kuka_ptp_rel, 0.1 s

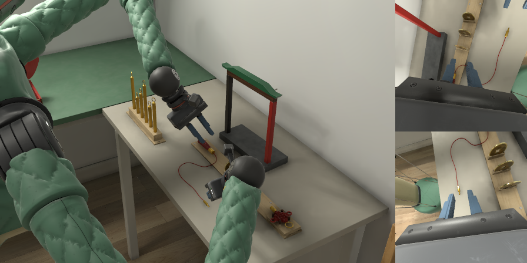R joints 16 66 -22 132 -83 71 -45, 535 -260 73, 1 65 -76, 100 1 2, 30. L joints 107 28 -114 132 -127 56 28, 600 -78 134, 45 -37 -81, -89 -8 -46, 26. Torso joints 607. Camera 4 -1129 938, 40 74 -55, 88 -47 0

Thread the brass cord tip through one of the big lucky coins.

R: PTP_REL {A1 -0.97, A2 0.29, A3 0.29, A4 -0.42, A5 0.99, A6 -0.38, A7 -1.50}
L: PTP_REL {A1 -0.41, A2 0.43, A3 -0.21, A4 -0.38, A5 -0.03, A6 -1.48, A7 -1.43}
